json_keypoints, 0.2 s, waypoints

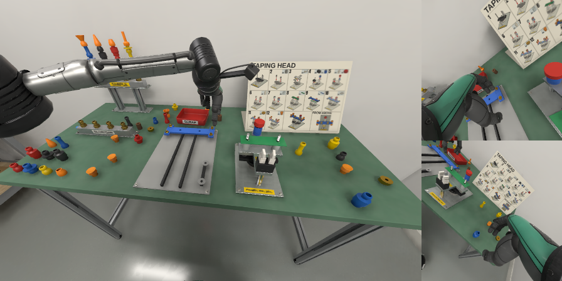R 318 -378 215, -1 0 -100, 98 18 -1, 42, tips 15 18 124, 23 75 125, 7 75 125, -10 40 66, -21 39 59. L 593 50 146, 0 0 -100, -100 -2 0, 55, tips 15 -12 125, 23 -82 126, 7 -82 126, -10 -41 66, -22 -39 59. Base. Head 7 31. Camera 166 11 405, 75 10 -65, 12 -99 -2
{"right": {"points": [319.1, -378.2, 335.3, 287.2, -384.0, 215.7, 348.3, -372.9, 215.0], "thumb": [14.6, 18.3, 124.2], "index": [23.4, 75.2, 125.4], "middle": [6.7, 75.5, 124.9], "ring": [-9.5, 39.8, 66.1], "little": [-21.1, 38.6, 59.5]}, "left": {"points": [592.9, 49.8, 265.8, 555.0, 49.2, 145.9, 630.4, 50.4, 145.8], "thumb": [14.7, -11.7, 124.6], "index": [23.3, -82.3, 125.8], "middle": [6.7, -82.0, 125.8], "ring": [-9.8, -40.7, 65.8], "little": [-21.7, -39.3, 59.4]}, "base": [0.0, 0.0, 0.000], "head": [0.121, 0.540]}

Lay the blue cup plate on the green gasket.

{"right": {"points": [319.1, -378.1, 335.3, 287.2, -383.9, 215.7, 348.3, -372.9, 214.9], "thumb": [14.8, 18.9, 124.2], "middle": [6.7, 75.0, 124.9], "little": [-20.9, 38.6, 59.5]}, "left": {"points": [617.7, 91.6, 242.7, 579.9, 91.0, 122.7, 655.7, 92.3, 122.8], "thumb": [14.8, -11.4, 124.6], "index": [23.3, -82.5, 125.8], "middle": [6.7, -82.1, 125.7], "ring": [-9.8, -40.8, 65.6], "little": [-21.1, -39.3, 58.6]}, "base": [-0.1, -0.2, 0.000]}
